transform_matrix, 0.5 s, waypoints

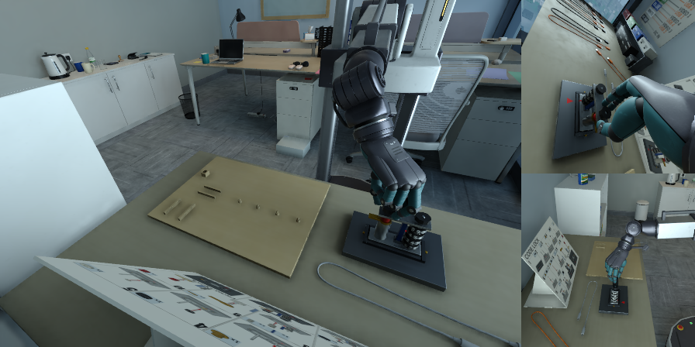R 721 139 112, 5 0 -100, 54 84 3, 28, tips 15 26 122, 24 69 123, 7 69 123, -9 31 78, -18 32 70. Base. Camera 1119 88 443, -70 -40 -59, -46 89 -6
matrix: -0.838 0.544 0.052 0.721 0.545 0.839 0.003 0.139 -0.042 0.031 -0.999 0.112; gripper: 0.028; thumb: 0.015 0.026 0.122; index: 0.024 0.069 0.123; middle: 0.007 0.069 0.123; ring: -0.009 0.031 0.078; little: -0.018 0.032 0.070
base: 0.000 0.000 0.000

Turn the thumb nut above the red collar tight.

matrix: -0.926 -0.376 0.012 0.722 -0.375 0.925 0.056 0.139 -0.032 0.047 -0.998 0.113; gripper: 0.020; thumb: 0.015 0.031 0.122; index: 0.024 0.063 0.123; middle: 0.007 0.063 0.123; ring: -0.009 0.032 0.078
